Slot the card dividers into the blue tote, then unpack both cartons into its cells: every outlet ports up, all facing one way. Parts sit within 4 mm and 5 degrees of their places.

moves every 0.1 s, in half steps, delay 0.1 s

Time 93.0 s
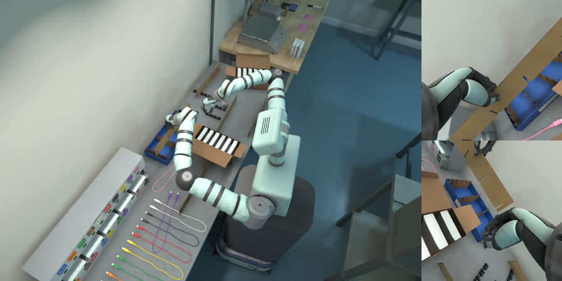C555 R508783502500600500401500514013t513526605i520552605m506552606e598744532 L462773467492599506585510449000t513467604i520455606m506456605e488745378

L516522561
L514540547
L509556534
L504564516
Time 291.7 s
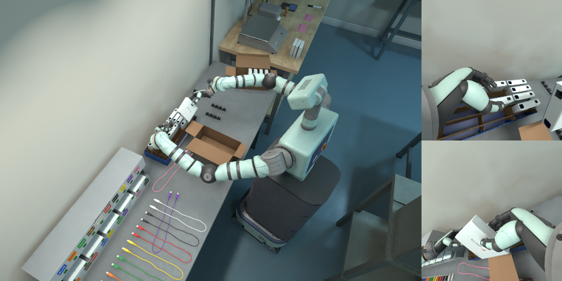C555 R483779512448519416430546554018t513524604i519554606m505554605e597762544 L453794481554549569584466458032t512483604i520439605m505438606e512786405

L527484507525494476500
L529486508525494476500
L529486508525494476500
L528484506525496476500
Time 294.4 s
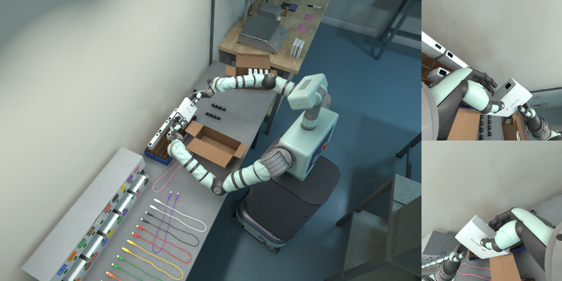C555 R483779512448518417430546554018t513524604i519554606m505554605e597762544 L472785491548476584571454447031t512483604i520439605m505438606e526810400

L511492513t500495500i500506500m500506500
Lt500496500i500506500m500506500
L504496501t500496500i500506500m500506500
Li500502499m500502499
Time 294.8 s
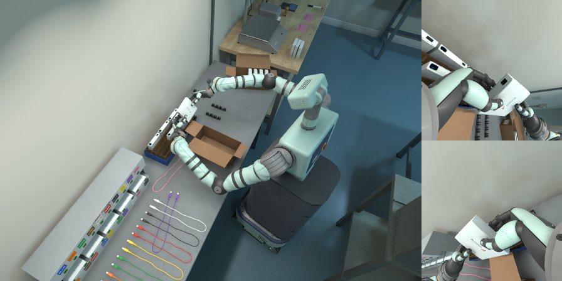C555 R483779512448518417430546554018t513524604i519554606m505554605e597762544 L474785494547475584571454447020t512478605i520445606m505445606e526811402

Lt501490497i499503498m500503497
Lt502484495i499505497m500505496
Rt501511497i500493498m500496499 Li499507498m500506497
Rt500504499i500498499m500499499 Li499508498m500508498
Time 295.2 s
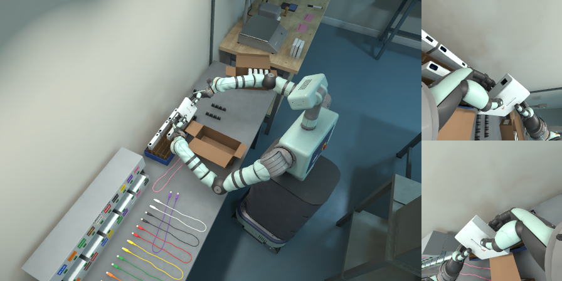C555 R483779512448518417430546554018t513524604i519554606m505554605e597762544 L474785494547475584571454447018t513477604i520446605m505446605e526811402

Rt500499500i500501500m500501500
Rt500499500i499501500m500501500
Rt500498500i499502500m500502500 Lt501486496
Rt500498500i500503500m500503500
Rt500496500i500506500m500505500
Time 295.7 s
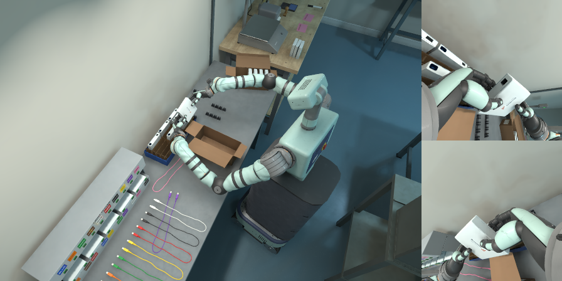C555 R483779512448518417430546554022t513521605i519555606m505556605e597762544 L474785494547475584571454447018t513476604i520446605m506446606e526811402

hold
Rt500498500i501503500
Rm501501500
R506496502 L502496499
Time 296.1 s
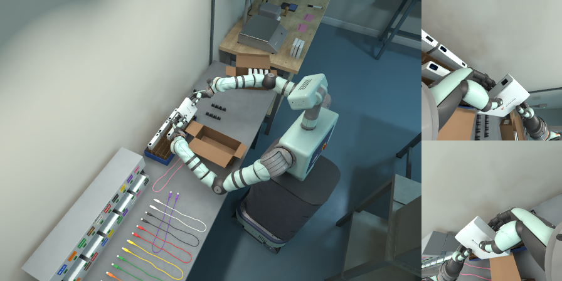C555 R483779512448518417430546554030t513518605i520561606m505560605e597762544 L474785494547475584571454447018t513477604i520446605m506446606e526811402

R512494510 L497498489
R521492522t500501500i500499500m500499500 L491500481498500501500
R535492539504498499500 L487498478495502505500
R547496555511494499500 L487492480489504509500
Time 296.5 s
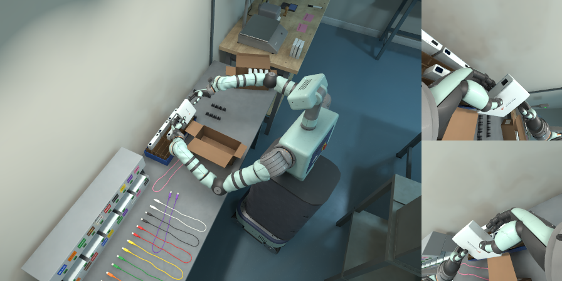C555 R486779515448519417430546554029t513518605i520560606m506560605e599762546 L472786491548477585571454447018t513477604i520446605m506446606e526810401

R560504567519488499500 L486484484481506516500
R570510571525484499500 L483478485478508521500
R572514572530482498500 L481478485475508522500
R572514572532482498500 L480478482473508522500
